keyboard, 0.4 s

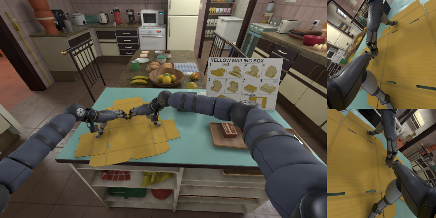R -105 533 524, -5 99 12, -96 -8 26, 96, tips 17 -37 106, 21 130 107, 4 130 108, -13 131 104, -30 124 84. L -264 532 483, -2 99 13, -70 8 -71, 96, tips 15 36 106, 21 -130 107, 4 -130 108, -13 -131 105, -30 -124 85. Base. Head -19 40. Camera 536, 0 64 77, 100 0 0

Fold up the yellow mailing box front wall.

R> a1 w1 thumb -1 1 0 L> d1 r30 s1 thumb -1 1 0
